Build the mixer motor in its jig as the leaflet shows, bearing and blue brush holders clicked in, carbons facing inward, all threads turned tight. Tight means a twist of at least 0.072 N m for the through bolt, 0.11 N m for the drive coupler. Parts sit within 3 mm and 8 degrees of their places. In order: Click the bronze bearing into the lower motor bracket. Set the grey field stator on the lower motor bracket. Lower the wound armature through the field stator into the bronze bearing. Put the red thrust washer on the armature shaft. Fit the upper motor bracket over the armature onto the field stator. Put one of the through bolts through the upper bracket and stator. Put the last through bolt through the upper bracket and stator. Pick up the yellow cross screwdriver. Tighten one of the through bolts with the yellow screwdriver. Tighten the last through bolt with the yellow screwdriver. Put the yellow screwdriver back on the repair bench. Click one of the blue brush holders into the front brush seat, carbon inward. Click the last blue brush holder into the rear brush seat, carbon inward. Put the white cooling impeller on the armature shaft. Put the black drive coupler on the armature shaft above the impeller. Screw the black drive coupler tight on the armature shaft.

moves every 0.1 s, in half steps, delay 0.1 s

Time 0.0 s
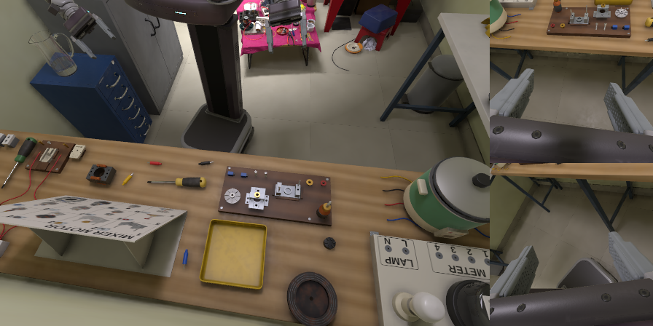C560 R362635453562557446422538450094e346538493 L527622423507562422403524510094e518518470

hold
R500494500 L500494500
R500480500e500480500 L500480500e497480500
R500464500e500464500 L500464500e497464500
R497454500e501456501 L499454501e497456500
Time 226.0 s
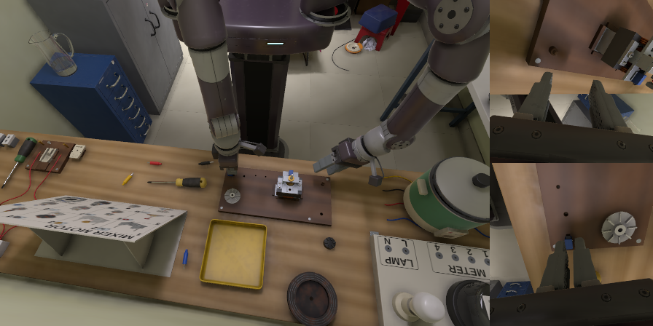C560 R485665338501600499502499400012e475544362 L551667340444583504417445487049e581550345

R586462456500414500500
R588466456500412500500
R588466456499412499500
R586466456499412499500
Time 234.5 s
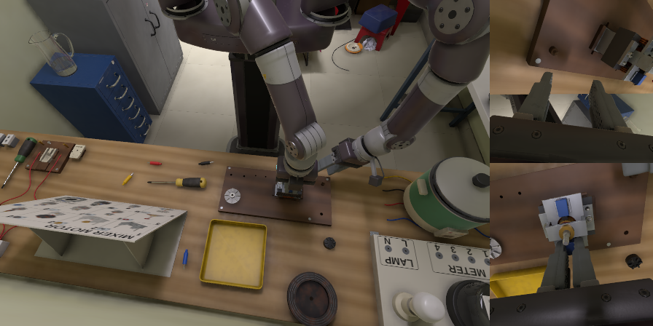C560 R526657318501600498599499486011e496555363 L551667340444583504417445487049e580550345

R497520503
R497520506
R497520506
hold
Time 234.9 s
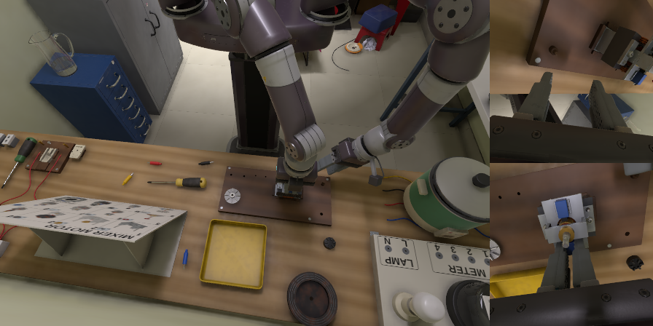C560 R526658318501600498599499486011e496556363 L551667340444583504417445487049e580550345

hold
R497510503
R497506503
R497500503
R497496503
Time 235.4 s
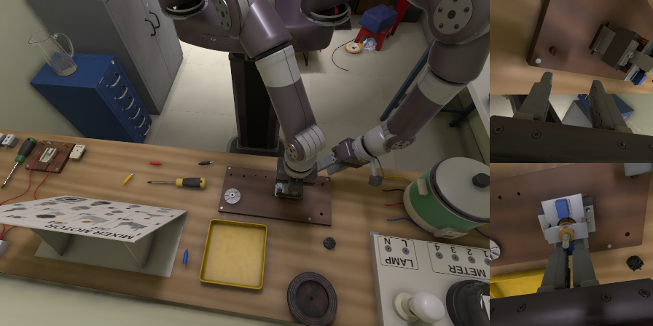C560 R526658319501600499599499486011e496556363 L551667340444583504417445487049e580550345

R497494503
hold
hold
R497494503500500500540
R497494503500500500540
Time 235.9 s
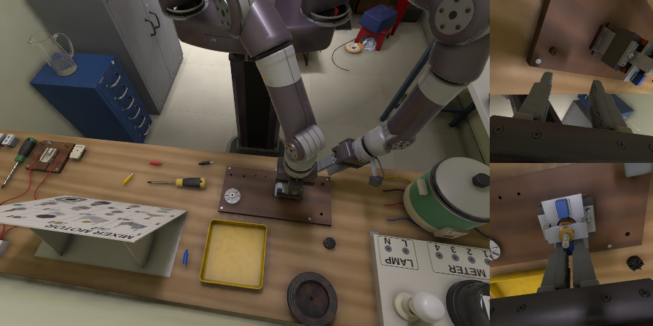C560 R526658319501600499599499486011e496556363 L551667340444583504417445486049e580550345

R497494503500500500540
R499498504500500500529
hold
hold
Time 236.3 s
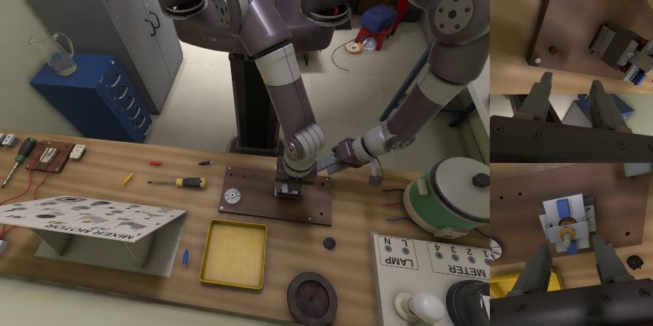C560 R526658319501600499599499486069e496555363 L551667340444583504417445487049e580550345

R496484501500502500500 L504492499494500497500
R493456501499506499500 L513480490485502495500
R479448507496520490500 L524466479472504491500
R455466510493544479500 L539450468459504487500
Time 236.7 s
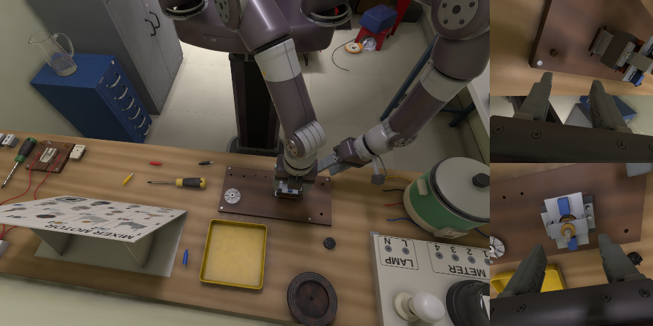C560 R525652318502600498598497482069e494547364 L553664338446584498416446492049e582545347

R439488512495562469500 L549438461449506482500
R435502513496568465500 L552434458447506479500
R430510511501568463500 L553432457448506478500
R429512510505568462500 L556430457447508476500
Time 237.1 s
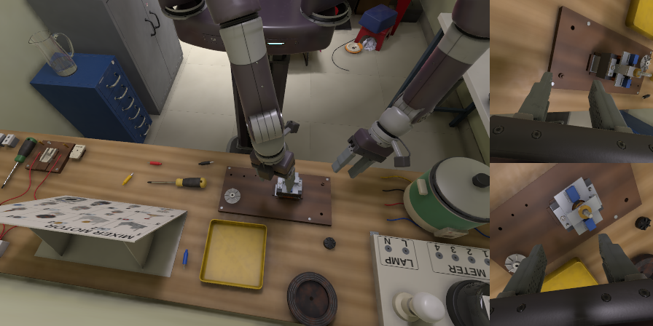C560 R514650321520597490581477446069e484539364 L563653330456585471410457511049e584535354

R429510510508568459500 L554432459448506475500
R432510513512566458500 L552432461451504475500
R433512514515562455500 L544440465458504477500
R432512513519560454500 L537450472465504481500
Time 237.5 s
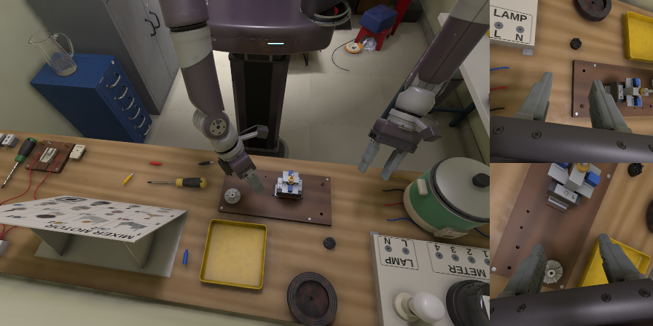C560 R496653323544587478528463411069e461545372 L576636319470573438405485528049e586526366

R428510511523560452500 L526462481473502484500
R425512511529560452500e425536503 L516476488482500490500e500498506
R432516510531552454500 L507486493490500496500
R449524508528542457500 L501492499
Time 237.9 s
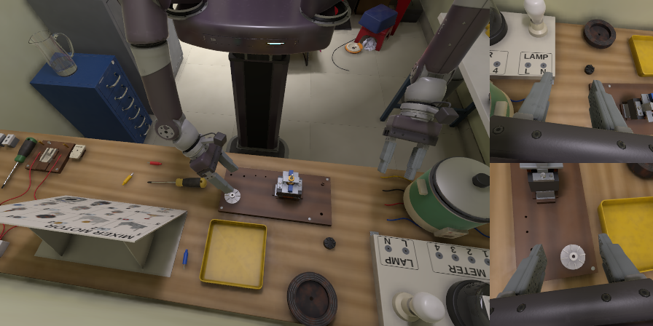C560 R481655325560574470480478405069e449551373 L581630315476564427405499530049e587525369

R473532501519530468500
R499538496506514480500
R510530496500504489500
hold
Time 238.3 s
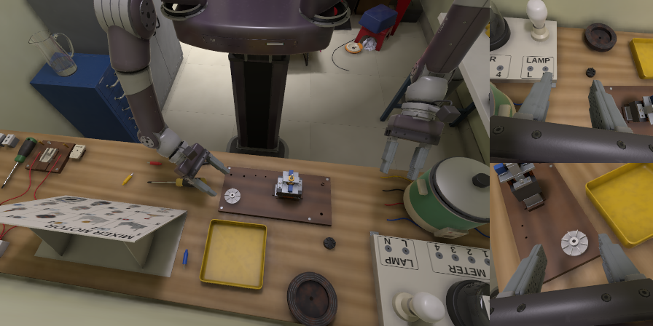C560 R475662325570562465456500410069e440563370 L582629315476563426405500530049e587525369

hold
R500498503
hold
hold
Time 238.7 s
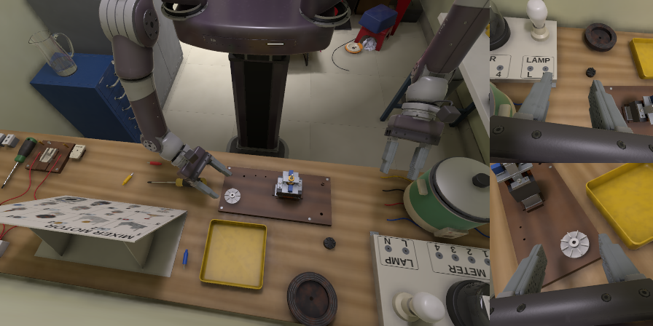C560 R476664324571561465455500411069e440566370 L582629315476563426405500530049e587525369

R510514496
R521528490497500500500
R527536488
R527536488497500500500
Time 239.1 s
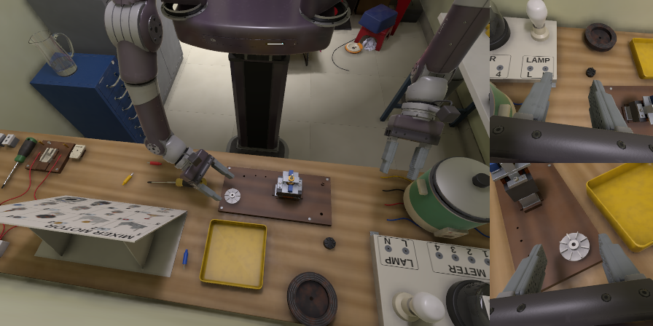C560 R479668323571560464456499410069e443571369 L582629315476563426405500530049e587525369

R521528490
R514520495
R507510499
R501502501
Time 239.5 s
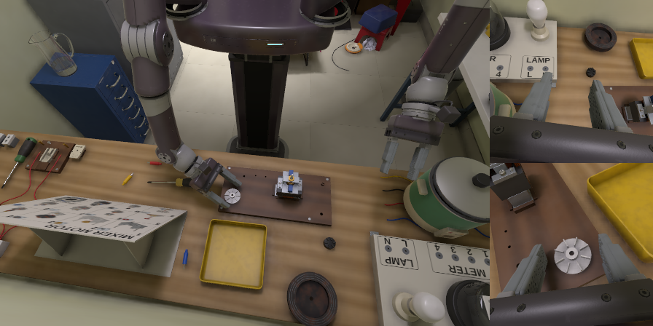C560 R484675320571560464456499410069e445577368 L582629315476563426405500530049e587525369

hold
hold
R499498501500500500460
R499498501500500500460
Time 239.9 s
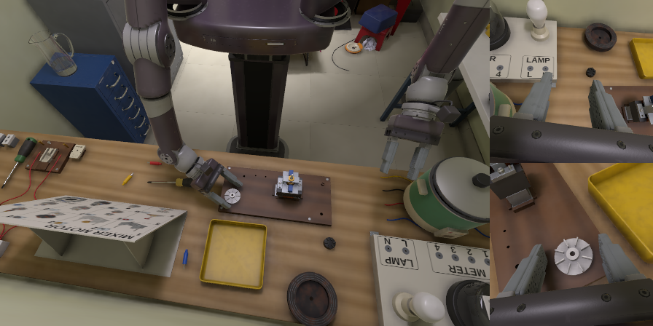C560 R484675320571560464456499410069e445577368 L582629315476563426405500530049e587525369

R499498501500500500460
R500498503500500500460
R500498503500500500490
R499498501500500500490
R499498501500500500490
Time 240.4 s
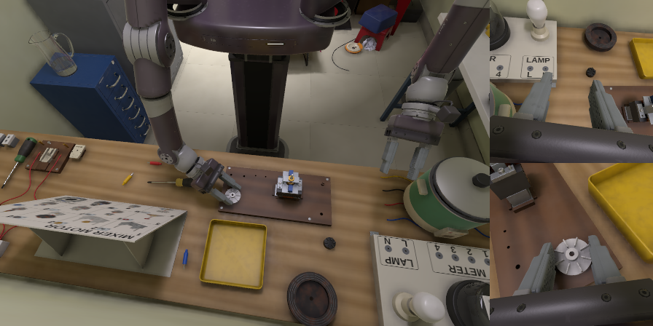C560 R484675320571560464456499410045e445577368 L582629315476563426405500530049e587525369

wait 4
R497474503501500504500
R501448501504500510500
R532436505503496509500
R566430508503492503500
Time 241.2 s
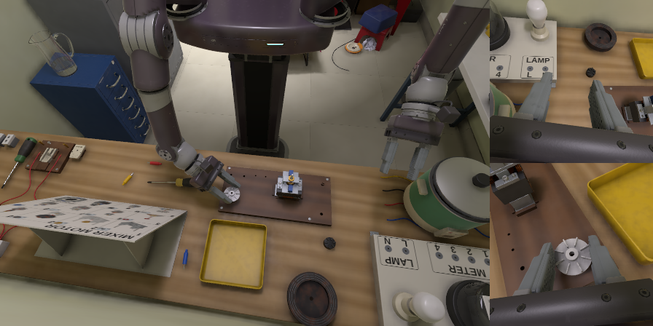C560 R484669320569563464455498411045e447570368 L582629314476563426405500530049e587525369

R592426512500490497500
R606426512497488491500
R612428512497488491500
R610428513499488496500
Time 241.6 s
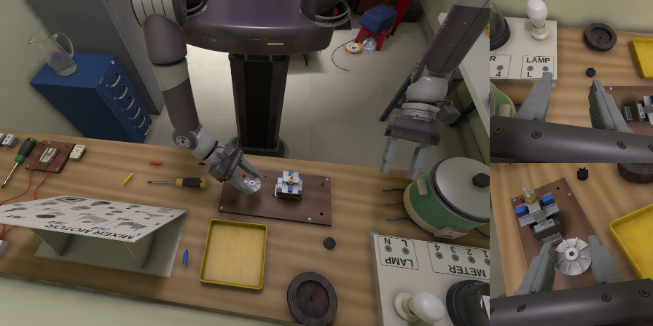C560 R506652322572562469462498408045e462553371 L582629315476563426405500530049e587525369

R602436513500490497500
R587452513501490499500
R555488508
R524520505
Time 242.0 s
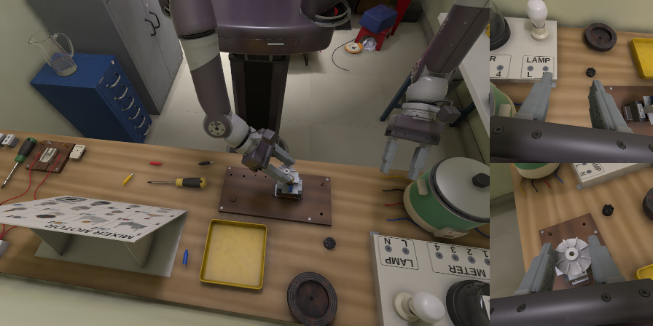C560 R525641324574562474468499405045e471547373 L582629315476563426405500530049e587525369

R504520501
hold
hold
hold
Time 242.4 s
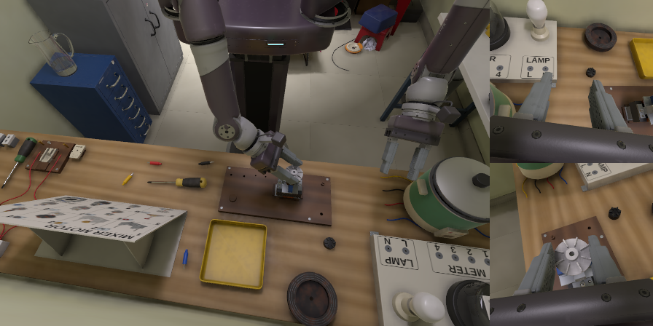C560 R528644324575562475469499405045e473550373 L582629314476563426405500530049e587525369

R500498503500498500500
hold
R497502503
R497508503
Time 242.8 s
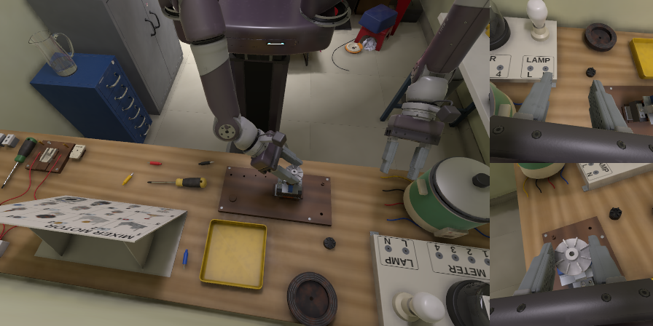C560 R529644324575562476470499405045e473550372 L582629315476563426405500530049e587525369

R497512503
R497512503
R497506503
hold
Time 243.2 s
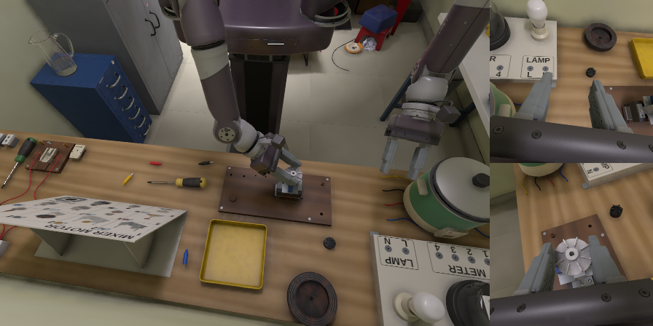C560 R528647325575562476470499405045e473553372 L582629315476563426405500530049e587525369

hold
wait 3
R499498504
hold
hold
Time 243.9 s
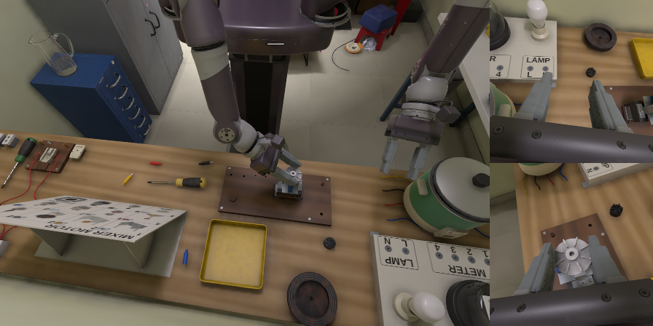C560 R528647325575562476470499405045e473552372 L582629315476563426405500530049e587525369

hold
R499512501
R499524501
R497518503
hold
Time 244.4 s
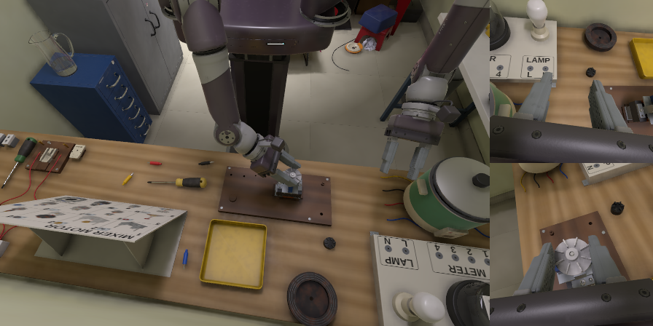C560 R528650325575562476470499405045e473555371 L582629315476563426405500530049e587525369

hold
hold
R499498501500500500513
hold
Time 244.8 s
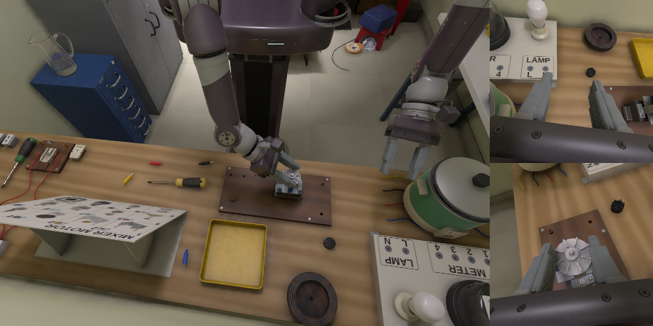C560 R528651325575562476470499405045e473556371 L582629315476563426405500530049e587525369

hold
hold
R490486504 L493502498500504494500
R474468508500502500500 L486508491506510486500
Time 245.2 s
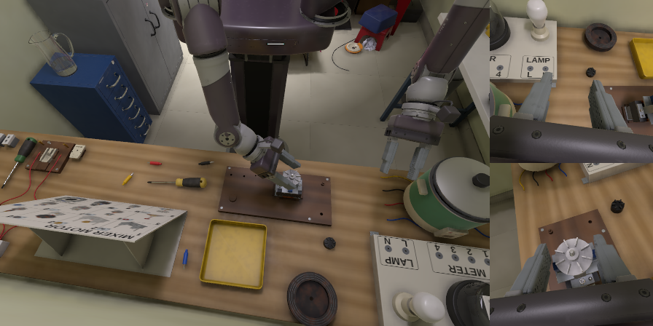C560 R527650325575562476470499405058e472555371 L581630314476564427405501532049e586525368

R449454513503508503500 L476518481513518476500
R423450516504518507500 L464528471519528465500
R404452515507528510500 L455534465523536458500
R389456512511536512500 L453536462525540457500
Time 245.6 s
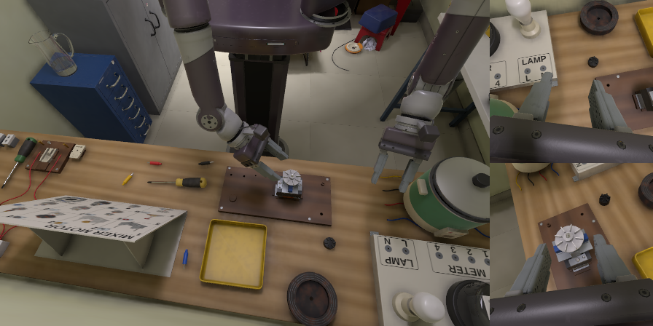C560 R512640328568566468457500410058e465541377 L574636308480578441416518552049e577525361

R381458512511542512500 L453536462528544459500
R381458512508544511500 L454536461529546464500
R397464511504538510500e467444535 L460530467526542469500e471510464
R423476510503528506500 L472520477519530479500
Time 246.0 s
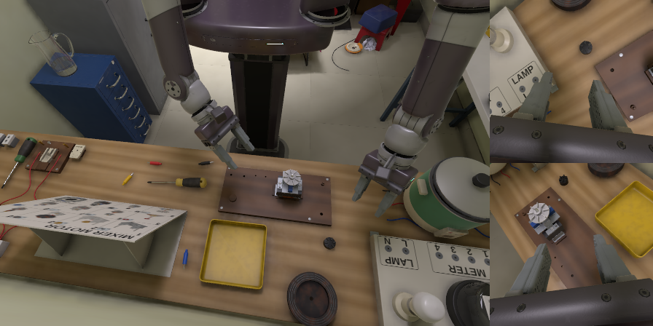C560 R487631330551572453432501427058e456527386 L565645300487592464445523580049e565528350

R442480509501522504500 L479514481513524485500
R448480506501522504500e484474512 L478516485513522488500e488504479
R446480505500522503500 L478514485512522489500
R436478506500524503500e481474512 L476516481516526488500e486510488
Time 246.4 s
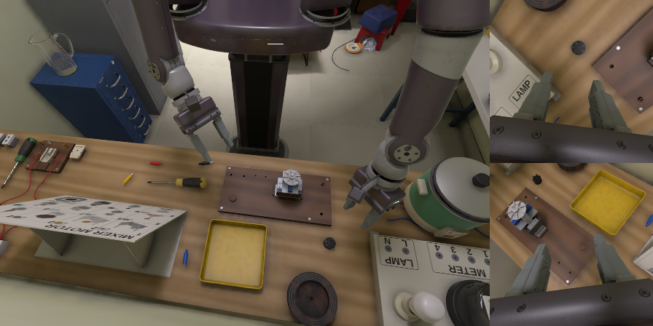C560 R476627331542574447422500438058e453522390 L561648296491596475461520590049e561530344

R425474509499528501500 L472520480520532486500
R421470510496530501500 L472522477521534485500
R406464510494534500500 L474534478521534488500
R391460511493540498500 L476548478520532489500
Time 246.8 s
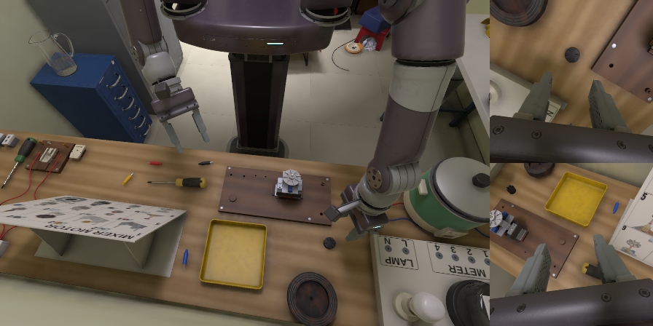C560 R460621333530572438410499456058e448517395 L554653291496600491485508599049e554538338

R388458511490542498500 L483550486513522493500
R394460511489540497500 L492542497506510497500
R411464511489534497500 L499526501
R431472509490526498500
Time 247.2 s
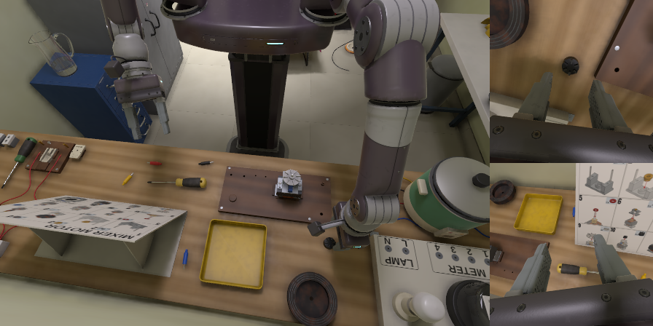C560 R434612336510566425401499487058e441511404 L551664288500600501499499600049e550555335

R452480505493518498500
R470488504496512499500
R486492503
R494496503
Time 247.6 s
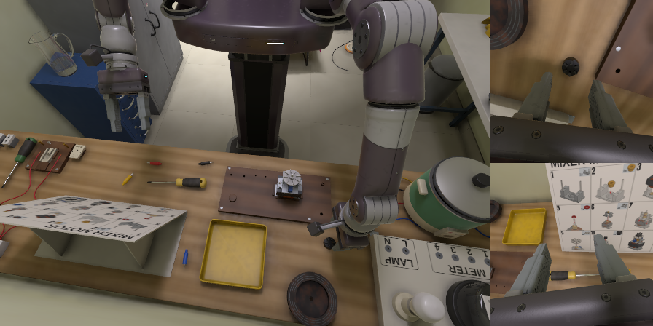C560 R427609336503563422400500496058e440510406 L552664288500600500499500600049e550555335

hold
L500498503
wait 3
R501500501
hold
R501498501
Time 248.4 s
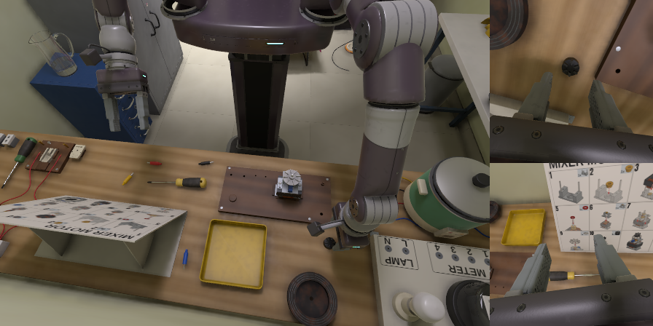C560 R427609336503563422400500496058e440510406 L552664288500600500499500600049e550555335

hold
hold
L501522501
L501546501
L504556501500500503500
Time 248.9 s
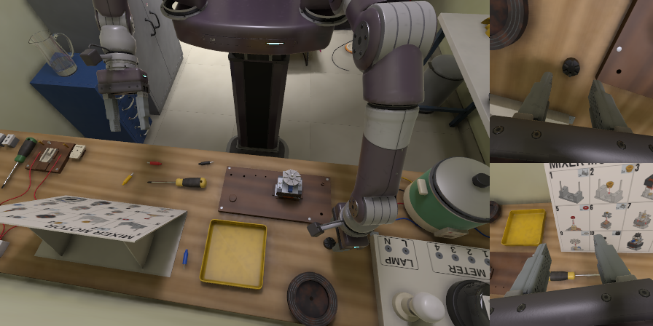C560 R427609336503563422400500496058e440510406 L552668288500600501499499600049e550560334

L504556501
L503546503
L500532503
L499514501
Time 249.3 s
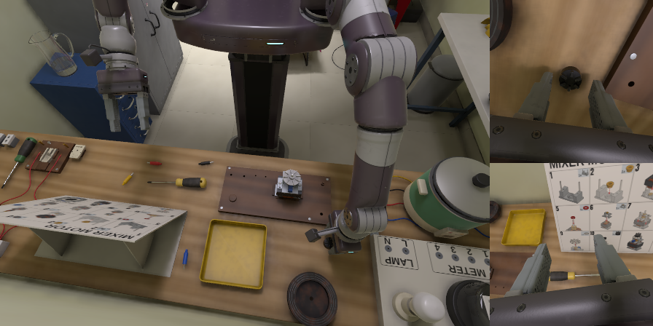C560 R427609336503563423400500496058e440510406 L552679288499600501499499600049e551571335

L499502501
hold
L501498501
L501498501500500500460
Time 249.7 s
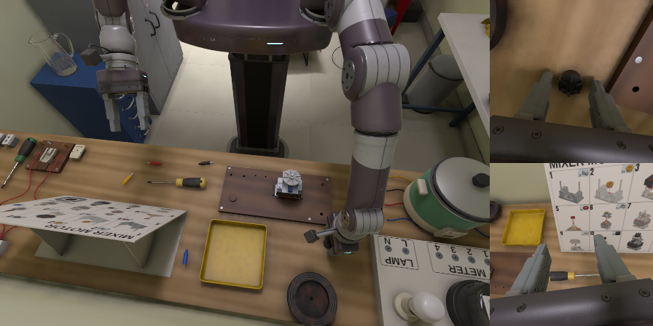C560 R427609336503563422400500496058e440510406 L552680288499600501499499600049e551572335

L500498503500498500460
L499498501500500500465
hold
L501498501500500500500
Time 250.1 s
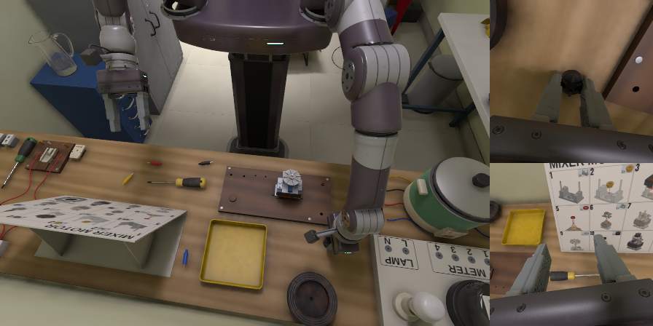C560 R427609336503563422400500496058e440510406 L552680288499600501499499600027e551572335

hold
hold
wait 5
L499470504
L497438508500496500500
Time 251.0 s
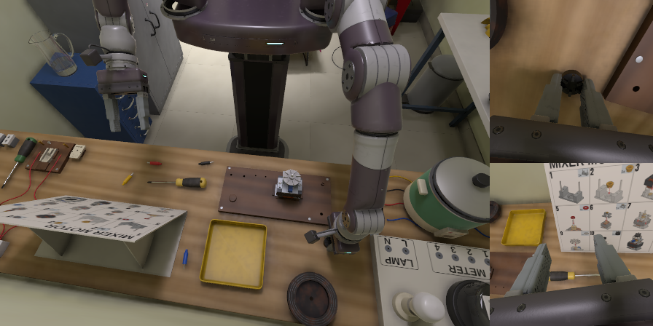C560 R427609336503563422400500496058e440510406 L552680288499600501499499600027e551569335

L485416525500484500500
L472408543500470500500
L458412563503458500500
L448428578504448501500
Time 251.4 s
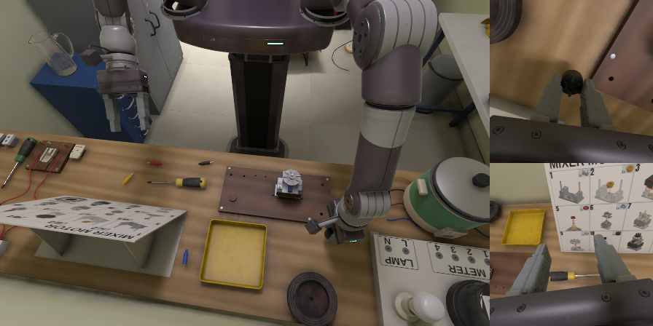C560 R427609336503563422400500496058e440510406 L548662294499600499483501598027e548544337

L443436585501442501500
L443438588501440501500
L443438588504440501500
L445442584504442501500
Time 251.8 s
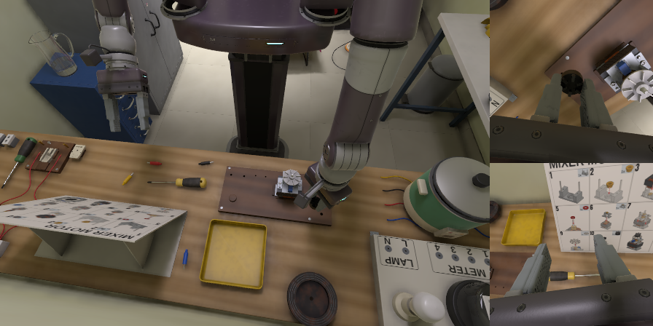C560 R427609336503563423400500496058e440510406 L536648313499600499443501582027e539525345

L451454575501448501500
L461472563501456501500
L477500539501472501500
L491524517
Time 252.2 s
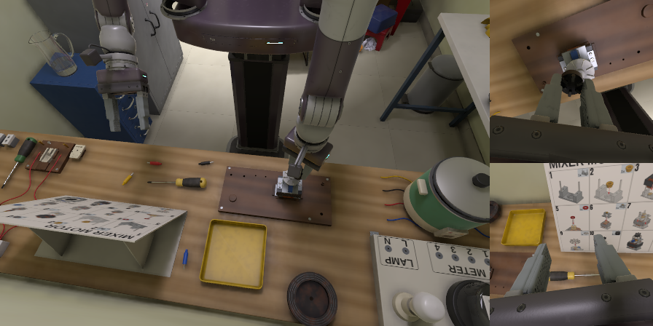C560 R427609336503563422400500496058e440510406 L527640327499600499418500557027e533517351

L497520506501498501500
L500506503
hold
hold
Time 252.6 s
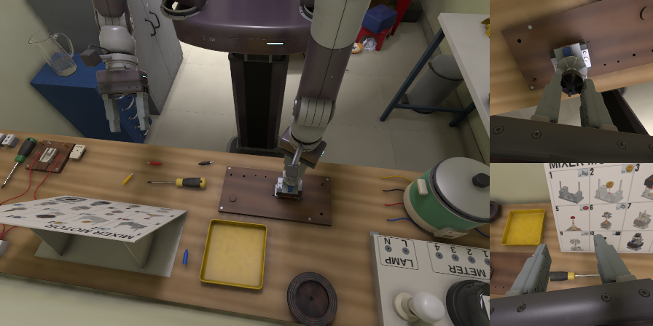C560 R427609336503563423400500496058e440510405 L526643328499600500416499555027e532519350

hold
L501498501
L500504500501500499500e500508506
L500514500503500497500
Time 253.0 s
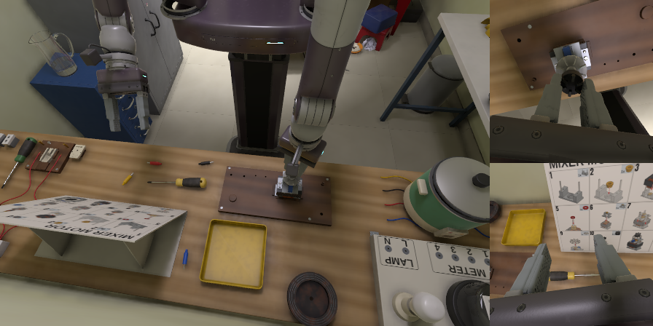C560 R427609336503563422400500496058e440510406 L526643328499600500416499555027e532519350

L500514503
L500510503
L500508503
L501508501
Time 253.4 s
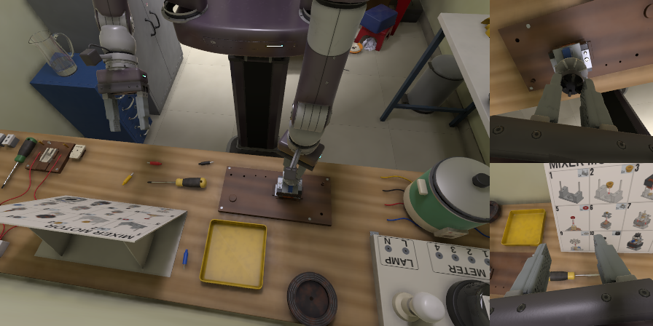C560 R427609336503563423400500496058e440510406 L526646328500600501416499555027e531522349

L501508501
hold
hold
L500506503500492500500
